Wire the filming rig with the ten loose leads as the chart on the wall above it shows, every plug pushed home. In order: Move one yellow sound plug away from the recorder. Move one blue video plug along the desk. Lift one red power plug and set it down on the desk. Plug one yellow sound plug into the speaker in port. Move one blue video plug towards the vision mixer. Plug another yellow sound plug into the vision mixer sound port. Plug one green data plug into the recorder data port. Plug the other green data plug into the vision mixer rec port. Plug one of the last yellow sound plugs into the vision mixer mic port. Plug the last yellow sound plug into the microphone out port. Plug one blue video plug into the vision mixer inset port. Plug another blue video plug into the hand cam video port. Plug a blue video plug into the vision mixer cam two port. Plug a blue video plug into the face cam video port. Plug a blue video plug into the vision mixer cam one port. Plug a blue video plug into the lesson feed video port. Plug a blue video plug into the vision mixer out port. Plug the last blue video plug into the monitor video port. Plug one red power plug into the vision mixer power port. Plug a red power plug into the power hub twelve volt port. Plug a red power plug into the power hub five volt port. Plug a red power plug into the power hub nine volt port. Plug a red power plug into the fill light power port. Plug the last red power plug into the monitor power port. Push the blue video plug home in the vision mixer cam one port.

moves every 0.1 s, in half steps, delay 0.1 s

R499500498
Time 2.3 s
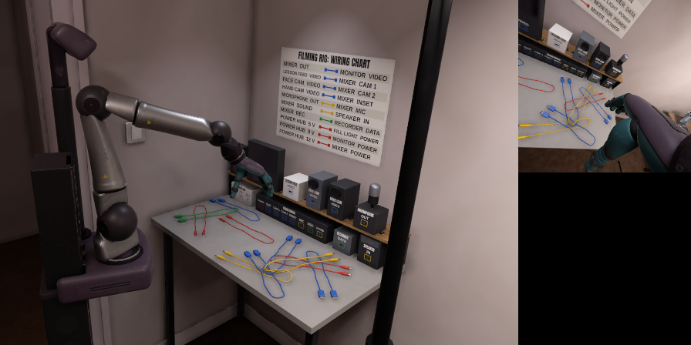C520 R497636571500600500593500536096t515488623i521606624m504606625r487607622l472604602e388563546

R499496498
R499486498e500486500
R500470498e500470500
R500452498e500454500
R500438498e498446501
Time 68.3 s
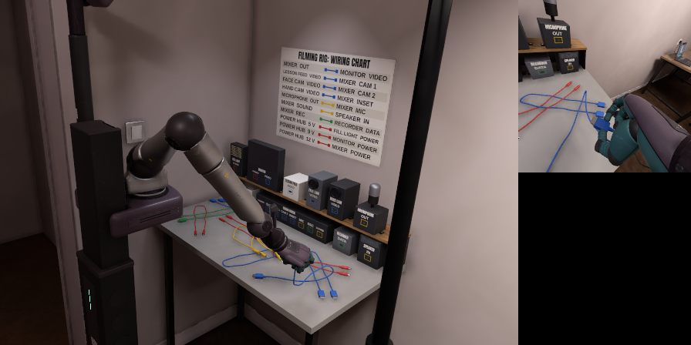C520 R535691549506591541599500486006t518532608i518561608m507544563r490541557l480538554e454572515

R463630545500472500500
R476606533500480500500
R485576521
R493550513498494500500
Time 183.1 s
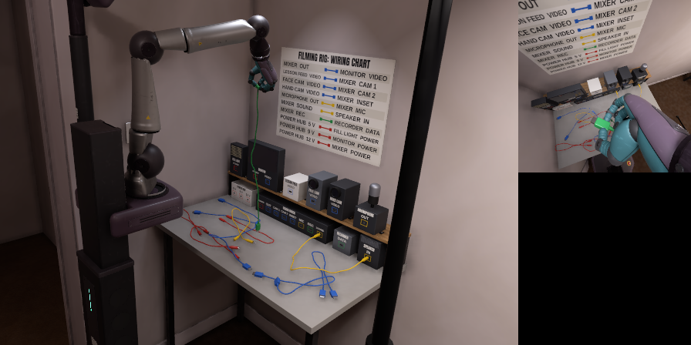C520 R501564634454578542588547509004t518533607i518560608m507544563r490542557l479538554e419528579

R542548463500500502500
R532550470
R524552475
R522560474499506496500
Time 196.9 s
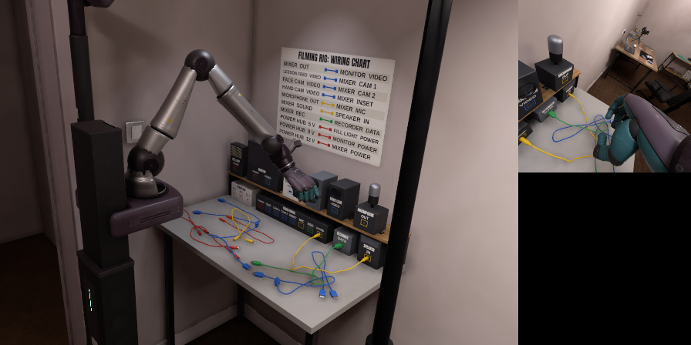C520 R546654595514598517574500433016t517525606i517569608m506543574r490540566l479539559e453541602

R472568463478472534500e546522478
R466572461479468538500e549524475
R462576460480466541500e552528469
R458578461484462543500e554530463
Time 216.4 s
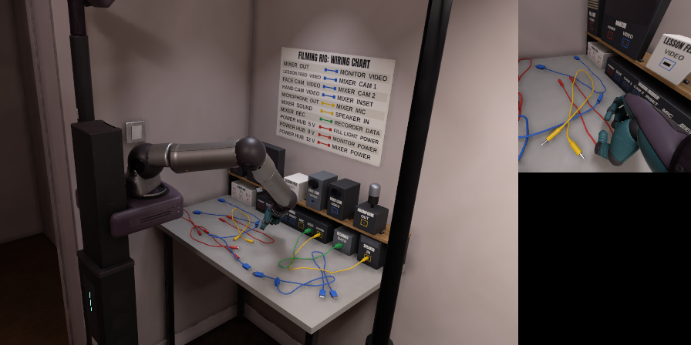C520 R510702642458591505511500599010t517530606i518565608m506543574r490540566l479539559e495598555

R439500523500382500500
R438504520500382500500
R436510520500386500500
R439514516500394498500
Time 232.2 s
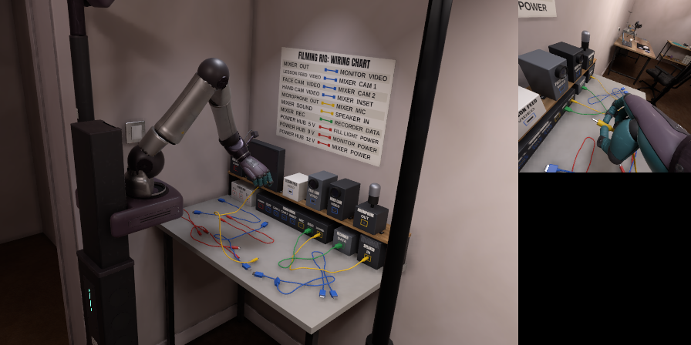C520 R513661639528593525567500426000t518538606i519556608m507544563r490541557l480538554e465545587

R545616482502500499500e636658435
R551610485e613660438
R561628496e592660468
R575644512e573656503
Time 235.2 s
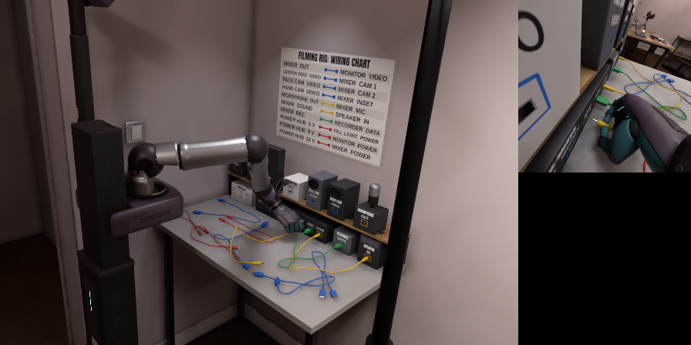C520 R547711654529592527568500427000t518538606i519556608m507544563r490541557l480538554e498606595

R508494508503502497500
R505494505503502497500
R503494503503502497500
hold
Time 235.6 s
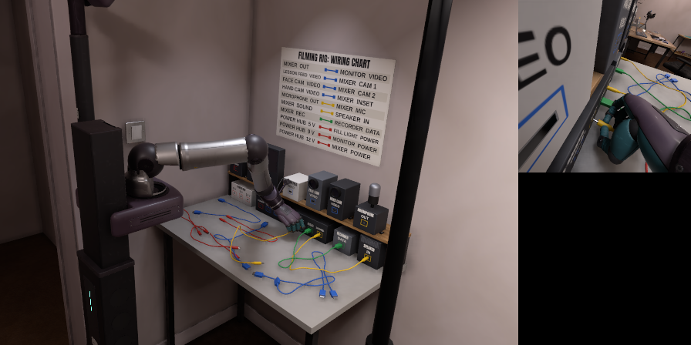C520 R548711656530591528568500426000t518538606i519556608m507544563r490541557l480538554e498607596

hold
hold
hold
R503494503502500499500
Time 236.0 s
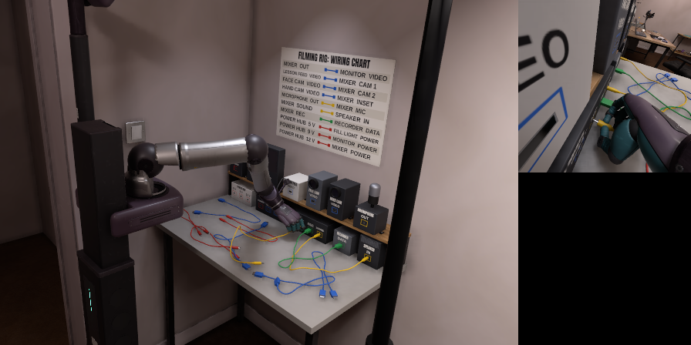C520 R549711656531591528567500426000t517538606i519557608m507544563r490541557l480538554e498607596

R505492505503502497500
R506488508505504495500
R508486510506506491500
R509484512508508492500
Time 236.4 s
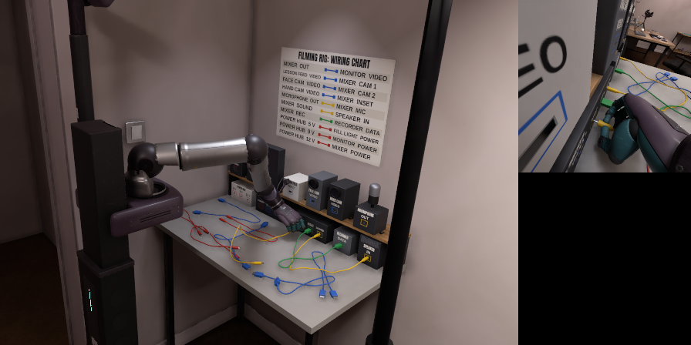C520 R549711656532590529566500425000t517538606i519557608m507544563r490541557l480538554e498607596

R511484513508508492500
R513486515505508495500
R514488518503506497500
R512490517
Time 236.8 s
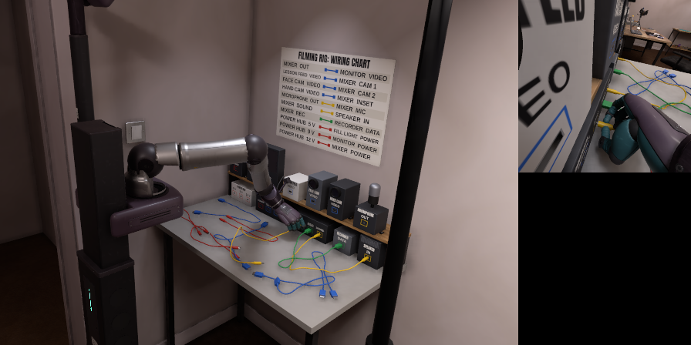C520 R550710657536588530563501422000t515539606i518557609m507544563r490541557l480538554e498607597

R510490517
R507492514
R505490514502500499500
hold
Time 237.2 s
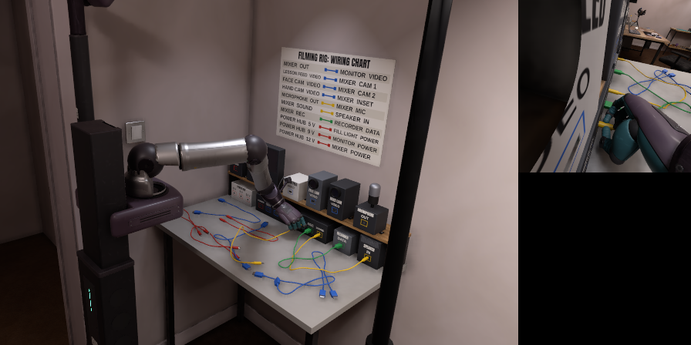C520 R551710658537588529562501421000t514539606i518558609m507544563r490541557l480538554e497608599

hold
hold
R501494504
R498496500
R495498495
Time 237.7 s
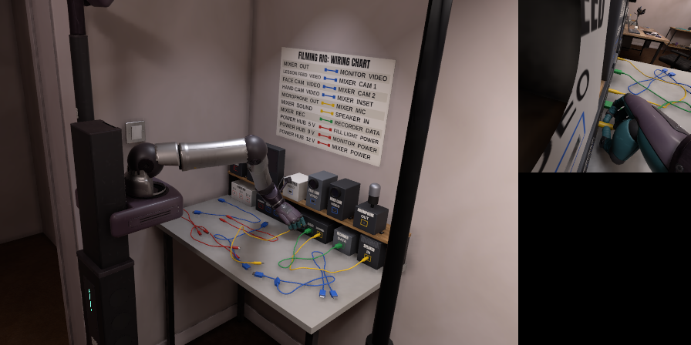C520 R551710658537588530561501421000t514539606i518558609m507544563r490541557l480538554e497608599

R496500493500500500500
hold
R495498495
hold
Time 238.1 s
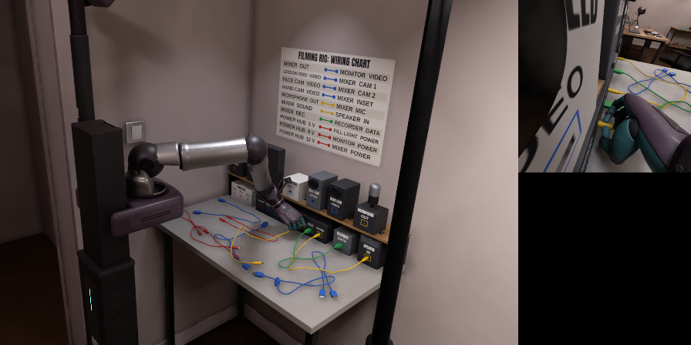C520 R551710658537588530562501421000t515539606i519558609m507544563r490541557l480538554e498608598

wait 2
Rt503514491i503483490l499500500
Rt499500500i500499500l500500501
R497498497t500498500i500502500l501500500
Rt500496500i500505500l501500500
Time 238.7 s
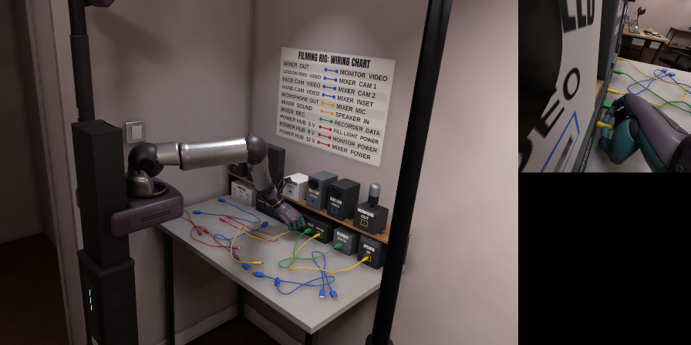C520 R551710658537588530561501421000t516537607i519558610m507544563r490541557l479538554e498607598

Rt500494500i499506499m500499503r500500502l500500501
Rt501494500i499504498m500500506r500499504l500500503
Rt501497500i499501499m500499507r500499503
Rt501500500i500499499m500500506r500498504
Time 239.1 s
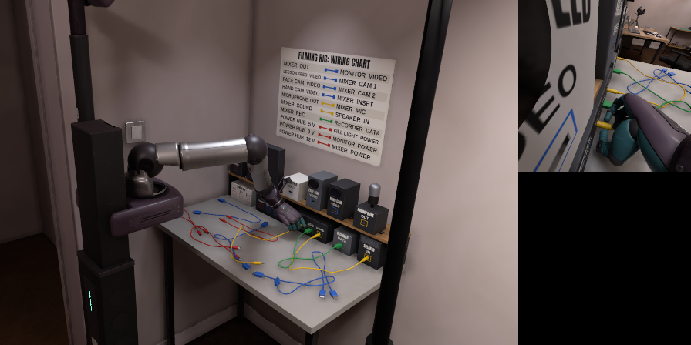C520 R550710657537588530561501421007t516531606i518563608m507544567r490541560l479538556e498608598

Rt501501500m500500505r500498503l500500501
Rm500500502r500499503l500500501
Ri500499500m500500502r500500502
Rl500501501
Rm500500502r500501501
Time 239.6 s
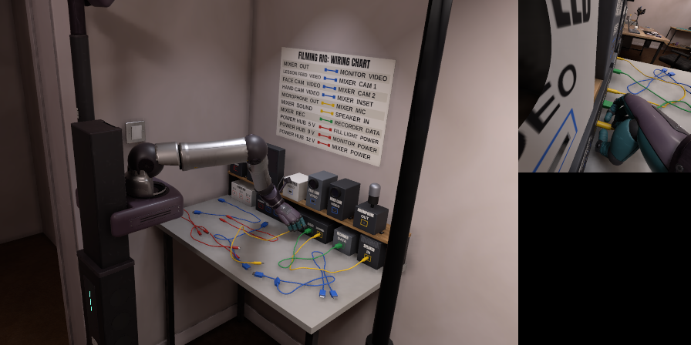C520 R550710657537588530561501421005t518532606i518562608m507543573r490539564l479538558e498608598

Rr500501501l500501501
Rr500501501l500501501
R497496497r500500501
R495492495
R488482489
R476472478e502474476
R466458463503492503500e504458449
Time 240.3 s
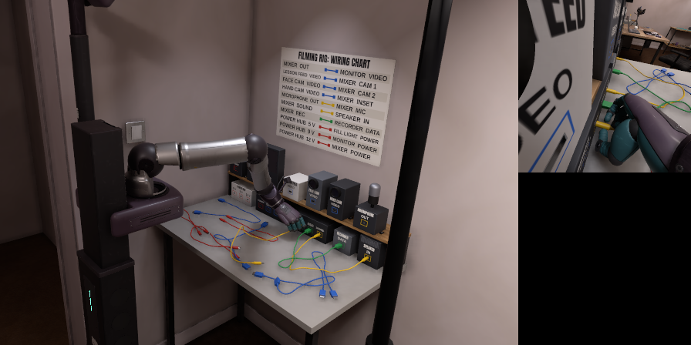C520 R550709657537588530561501421005t518532606i518562608m507543574r490540566l478539559e498607598

R451450445506480508500
R447444430513460515500
R445446419517438524500
R447450418519424533500
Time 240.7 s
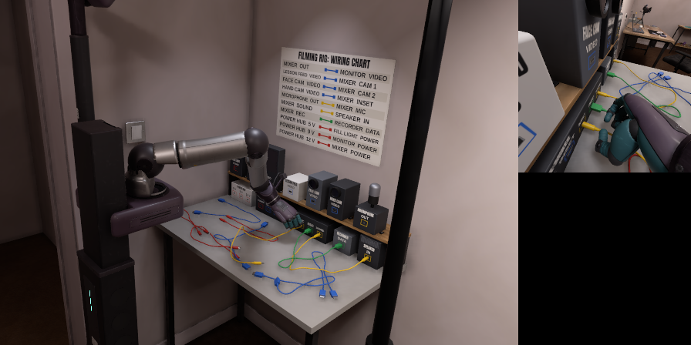C520 R544702651532588535568505427005t518532606i518562608m507543574r490540566l478539559e498598587

R451456421519416539500
R455460430518416539500e444400397
R465466440515428530500e450410443
R474468453514442520500e458426476
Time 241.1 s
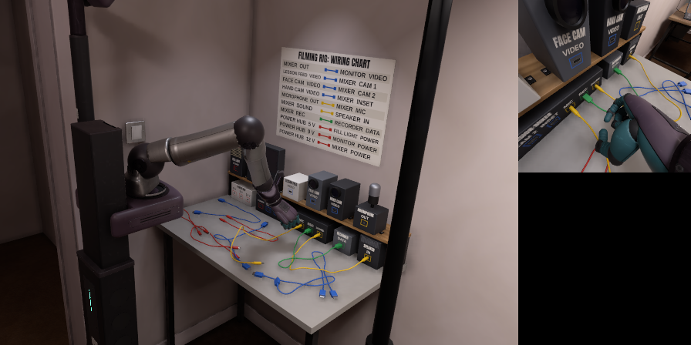C520 R535696639497587549588526460005t518532606i518562608m507543574r490540566l478539559e492582563

R481474461511454513500e469450482
R484478463510462509500e477486447
R482480461511470498500
R472488463512474491500e478466497
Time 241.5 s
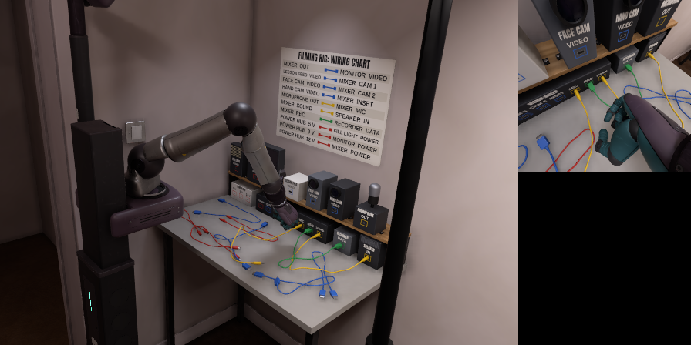C520 R530692632474582550592537488005t518532606i518562608m507543574r490540566l478539559e486573559

R467492457514480483500e476434568
R465492455518486477500e477428606
R462488442525494465500
R456488426531504454500
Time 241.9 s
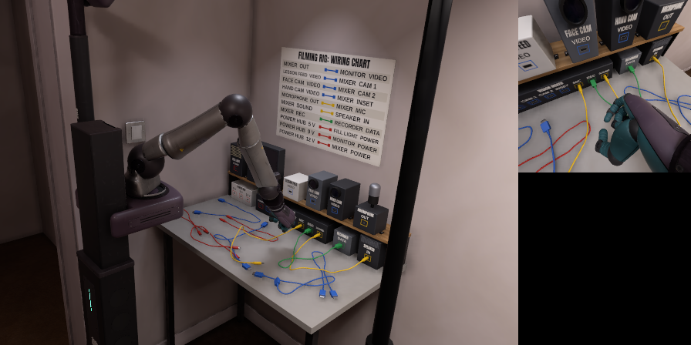C520 R525691626472580553595531502005t518532606i518562608m507543574r490540566l478539559e483566563

R452494417530518450500
R447502418521536454500
R445514429507554469500
R440524441494572482500
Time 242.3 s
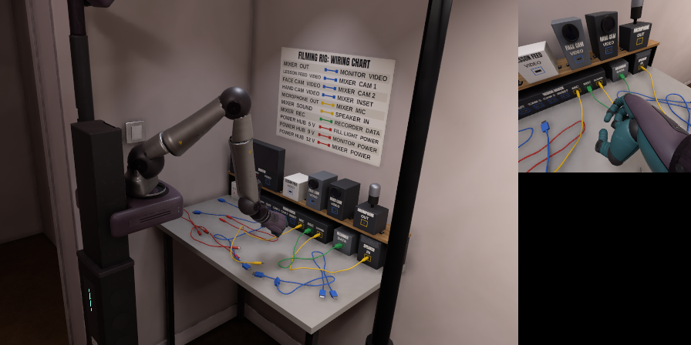C520 R519690615494575566600508500005t518532606i518562608m507543574r490540566l478539559e483564570

R438532450484582496500
R433538453478590505500
R432540455477592511500
R432540457478594515500
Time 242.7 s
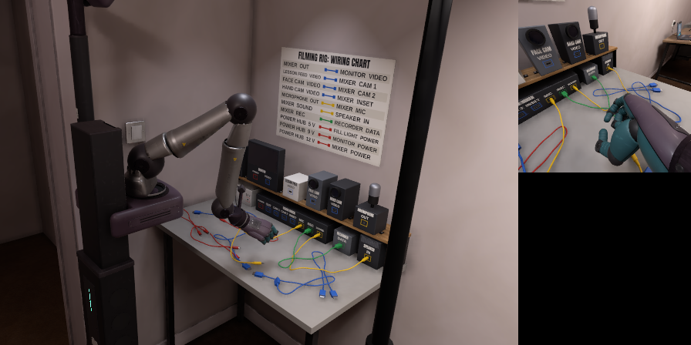C520 R512693607525577558592500461005t518532606i518562608m507543574r490540566l478539559e487570578

R433540460479594518500
R435538462483594521500
R438536467487590522500
R443534472491582521500
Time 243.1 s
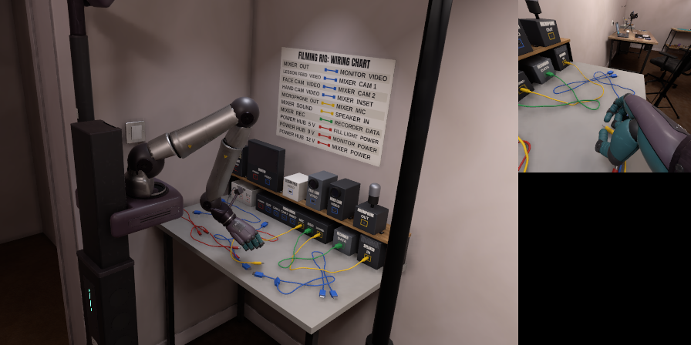C520 R504700599541585532562499422005t518532606i518562608m507543574r490540566l478539559e489575591

R455528481496566518500
R466522488499550514500
R481514495
R490508500501516506500
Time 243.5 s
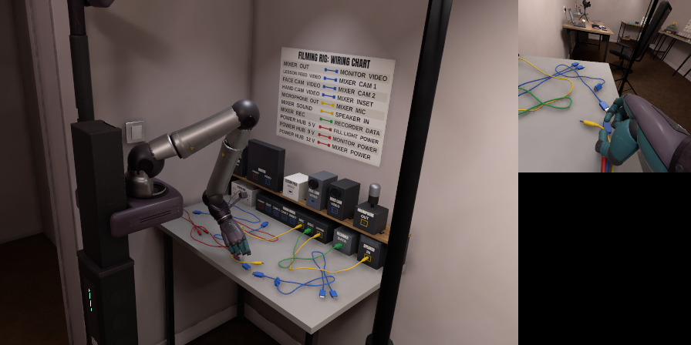C520 R496704593541590512528500404005t518532606i518562608m507543574r490540566l478539559e490578595

hold
hold
R498500500
hold
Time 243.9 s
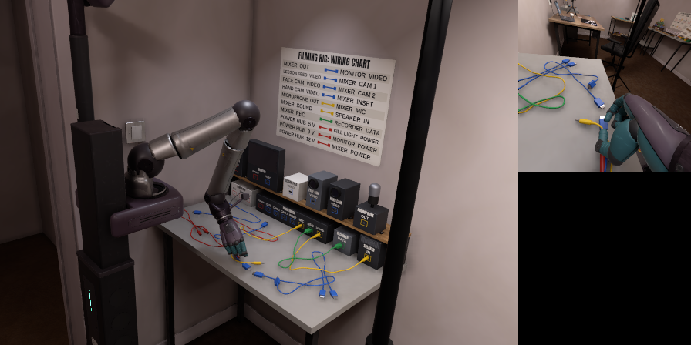C520 R495705593540591509521500402005t518532606i518562608m507543574r490540566l478539559e490578595

R500500498t500496500i500504500
R507504497500494500500
R517510496500488500500
R534522496500478498500e511518488
R547532493500472498500
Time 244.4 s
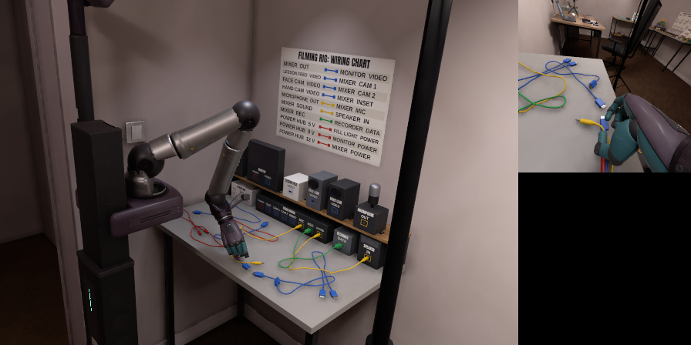C520 R496706593539591510523500403011t518529606i518565608m507543575r490540566l478539559e490578595

R549540491500470500500
R545542492500472500500
R532540495500480500500
R517536498
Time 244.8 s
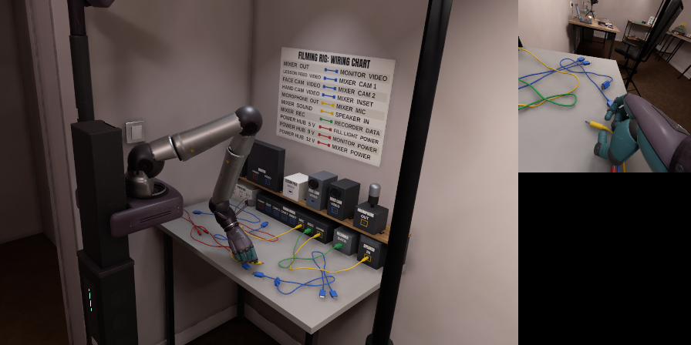C520 R503711592538591516537500407011t518528606i518566608m507543575r490540566l478539559e492583593

R506526499500494500500
R500518498
hold
hold
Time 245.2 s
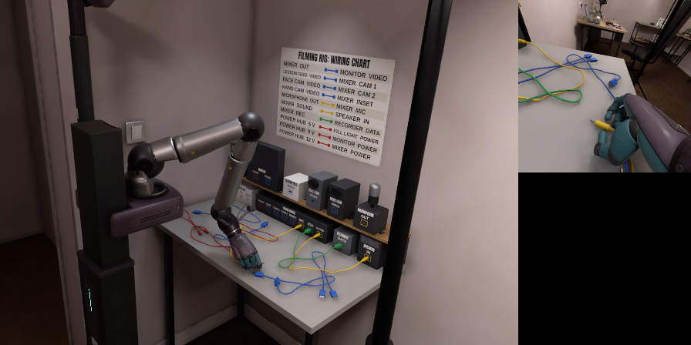C520 R506716592537591517542500409011t518528606i518566608m507543575r490540566l478539559e494587593

hold
R498504500r499501501
Rt500505500i500495500
Rr500501501
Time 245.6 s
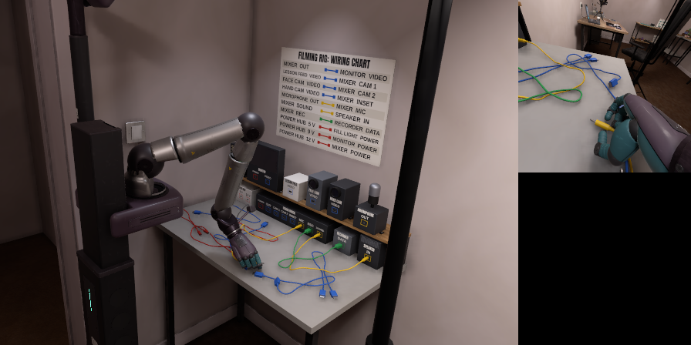C520 R506716592536592517543500410011t518528606i518566608m507543575r490540565l478539559e494587593

R498502500i500495500
R498500500i501495500
Rt500501500i501495500r500500501
Rt500501500i501495500
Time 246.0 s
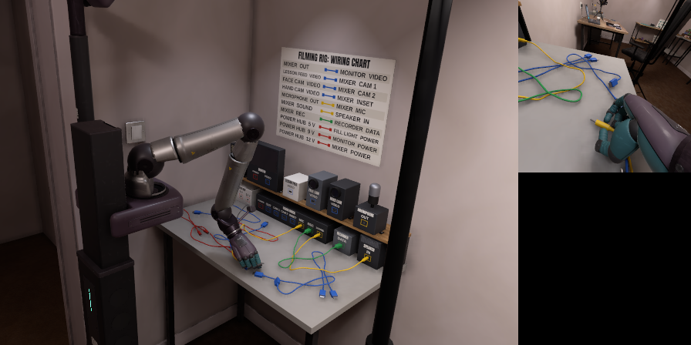C520 R506716592536592517543500410003t518533606i518560608m507543575r490540565l478540559e494587593

Rt500503500i500499500
Rt501509495i502490494m500500498r500500499l501500499
R498502500t503520487i504481486m500500497r500500497l501500498
Rt504526480i506475478m500500497l501500497
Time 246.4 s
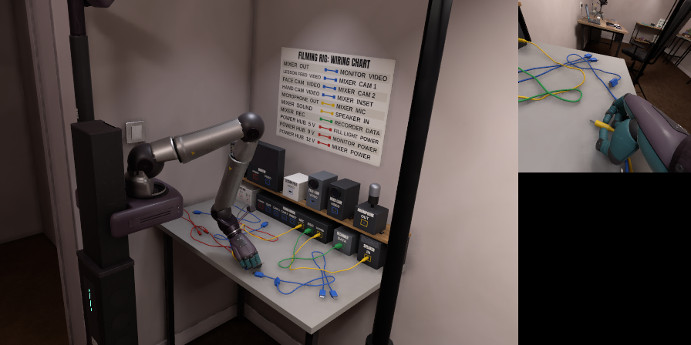C520 R506716592537591517543500410000t518535607i519557608m507543574r490540565l478540559e494587593

Rt504525482i505476479m500500497r500500497
Rt504526481i506474478m500500497r500500497l501500498
Rm500500497l500500498
Rm500500497r500500497l500500498
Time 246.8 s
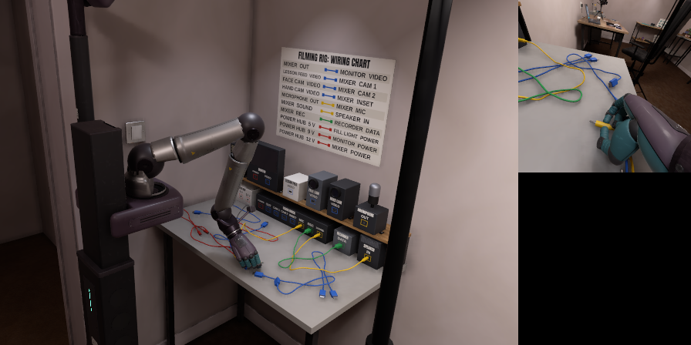C520 R506717592537591517543500410000t517537605i519556608m507544570r490540562l479540556e494587593

hold
Ri507473477m500500497r500501497l500501498
hold
Rm500500497r500501498l500501498
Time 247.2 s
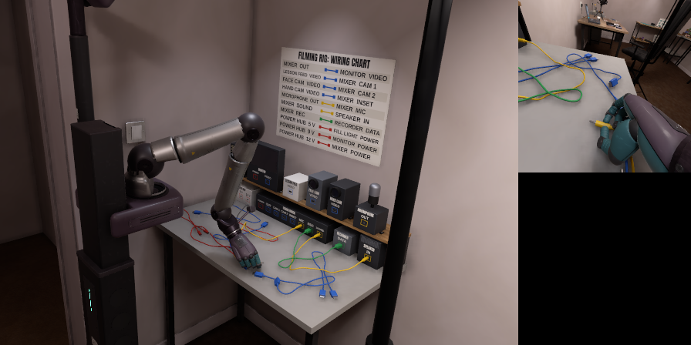C520 R506717592537591517543500410000t517537606i518557608m507544566r490541559l478540553e494587593

hold
Rm500501498r500501498l502497502
Rl502497502
hold
hold
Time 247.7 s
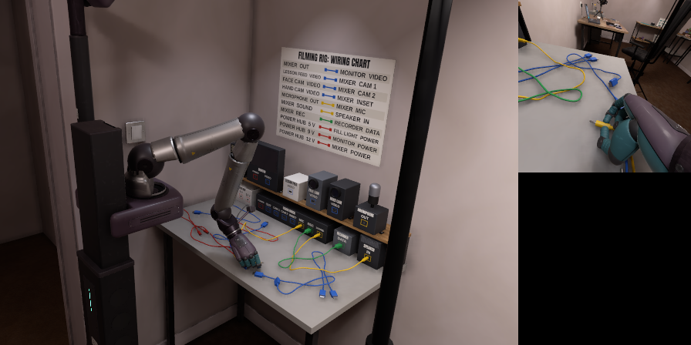C520 R506717592537591517543500410000t517537606i518557608m507545563r490542557l480538554e494588593

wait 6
R498492500
R500478500
R504450499
R513420499
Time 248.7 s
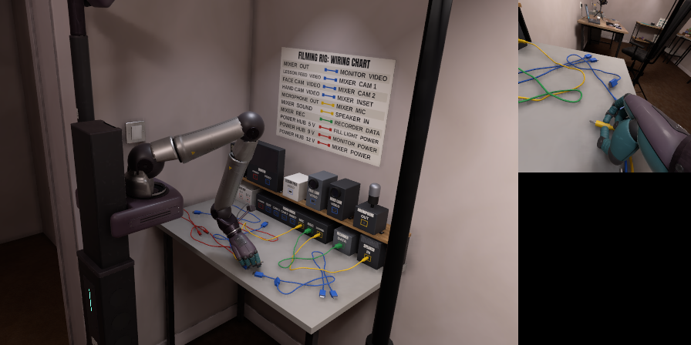C520 R506715592537591517543500409000t517537606i518557608m507545563r490542556l480538554e494587593

R523384497500498500500
R533358498500496500500
R544336498e387332463
R554330498500494500500e369338461
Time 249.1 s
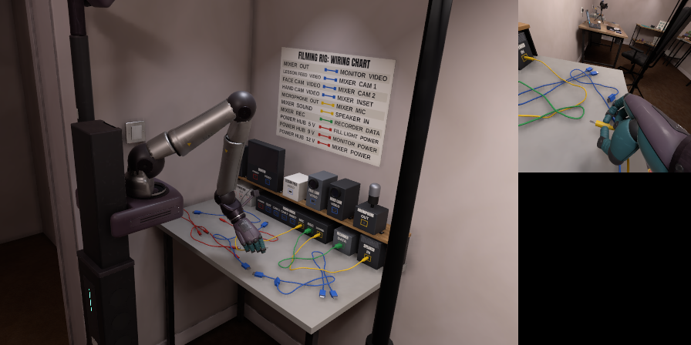C520 R510698592536591518543500410000t517537606i518557608m507545563r490542556l480538554e486570590

R572342498500494500500e373366462
R593366497500492502500
R624406498500490502500
R653440497500486502500
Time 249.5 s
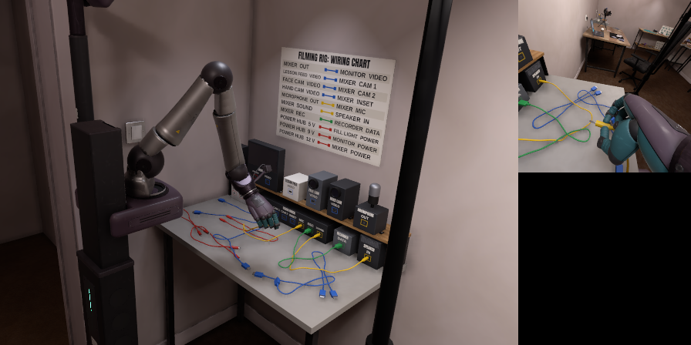C520 R521674592535592518546500411000t517537606i518557608m507545563r490542556l480538554e468547585

R673468497498484501500
R686484496498484501500
R690494495498484501500
R690504495498484501500e580578476
